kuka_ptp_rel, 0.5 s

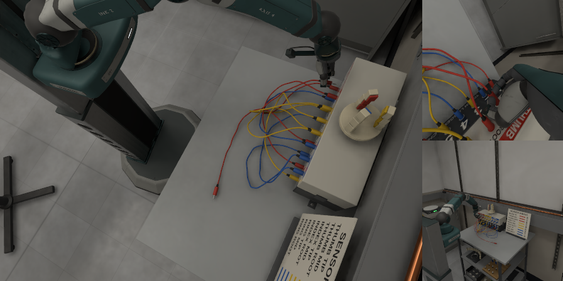R joints -17 67 59 34 -76, 728 180 129, 30 -52 -80, 13 85 -50, 0, tips 18 36 105, 19 57 107, 7 45 62. Torso joints 809. Base. Camera 642 -305 945, -22 25 -94, 94 33 -13

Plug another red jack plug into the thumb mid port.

PTP_REL {A1 0.13, A2 0.70, A3 -1.26, A4 0.57, A5 -0.12}
GRIP(0.0)
SET_thumb({thumb_x -0.6, thumb_y -10.2, thumb_z 7.3})
SET_index({index_x -2.5, index_y 8.9, index_z 7.5})
SET_middle({middle_x 0.0, middle_y 0.8, middle_z -1.1})
